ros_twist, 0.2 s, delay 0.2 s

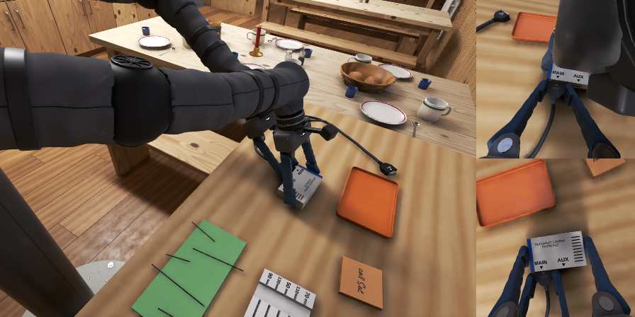R 720 -28 27, 28 -29 -91, -73 -68 -1, 117. L 703 40 23, 49 -51 -71, -73 -69 0, 36. Camera 444 -425 497, 19 72 -67, 98 -19 8

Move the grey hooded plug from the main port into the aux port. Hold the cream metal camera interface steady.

right_twist: {linear: {x: 0.000, y: 0.000, z: 0.000}, angular: {x: 0.00, y: 0.00, z: 0.00}}
right_gripper: {position: 0.105}
left_twist: {linear: {x: -0.030, y: 0.031, z: 0.005}, angular: {x: 0.00, y: 0.00, z: 0.00}}
left_gripper: {position: 0.027}
